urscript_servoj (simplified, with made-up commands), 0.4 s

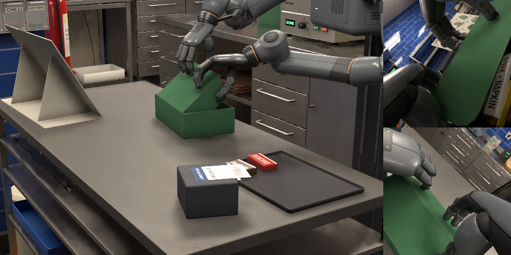R joints 40 41 -49 118 37 -80 46, 542 -39 1009, -7 -1 -100, 92 39 -7, 60, tips 17 8 124, 27 85 124, 6 85 124, -16 85 121. L joints 15 48 -48 120 -13 -46 47, 559 97 974, 52 3 -86, -75 49 -44, 49, tips 15 -14 123, 27 -79 125, 6 -79 124, -15 -73 121. Torso joints 727. Base. Camera 1140 1725 1404, -29 -91 -30, -95 31 -1
right: servoj([0.7046, 0.7192, -0.8486, 2.0643, 0.6425, -1.4005, 0.8014])
right: rq_move(95)
right: set_thumb([0.017, 0.008, 0.124])
right: set_index([0.027, 0.085, 0.124])
right: set_middle([0.006, 0.085, 0.124])
right: set_ring([-0.016, 0.085, 0.121])
left: servoj([0.2579, 0.8301, -0.8455, 2.0954, -0.2338, -0.8093, 0.8174])
left: rq_move(125)
left: set_thumb([0.015, -0.014, 0.123])
left: set_index([0.027, -0.079, 0.125])
left: set_middle([0.006, -0.079, 0.124])
left: set_ring([-0.015, -0.073, 0.121])
set_torso([0.727])
set_base([0.000, 0.000, 0.0000])

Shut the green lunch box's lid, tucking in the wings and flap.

right: servoj([0.5523, 0.7440, -0.9535, 2.0899, 0.2040, -1.1691, 0.8831])
right: rq_move(94)
right: set_thumb([0.017, 0.009, 0.124])
right: set_middle([0.006, 0.085, 0.125])
left: servoj([0.1698, 1.0821, -0.6875, 2.1980, -0.0684, -0.6967, 0.8472])
left: rq_move(161)
left: set_thumb([0.017, -0.025, 0.122])
left: set_index([0.026, -0.072, 0.124])
left: set_middle([0.006, -0.076, 0.124])
left: set_ring([-0.015, -0.078, 0.121])
set_base([0.000, 0.000, -0.0003])
